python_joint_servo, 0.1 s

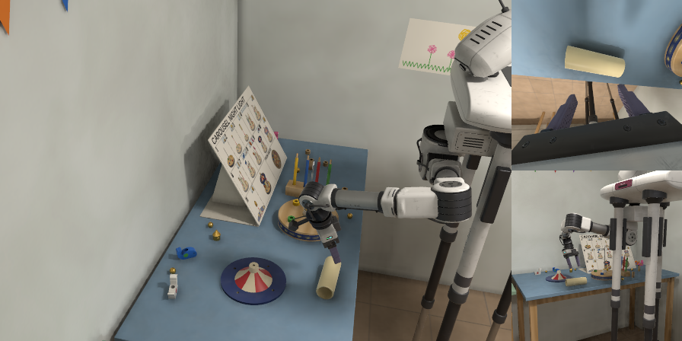R joints -93 105 101 114 65 89 -40, 525 236 945, -32 -17 -93, 41 -91 2, 74. Torso joints 679. Base. Camera 508 1432 1912, 18 -84 -51, -97 -23 3
arm.servo_j([-1.622, 1.836, 1.766, 1.995, 1.136, 1.556, -0.700])
arm.gripper.move(0.074)
torso.move(0.679)
base.move(0.000, 0.000, 0.000)

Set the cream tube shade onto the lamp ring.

arm.servo_j([-1.618, 1.797, 1.827, 1.885, 1.048, 1.561, -0.825])
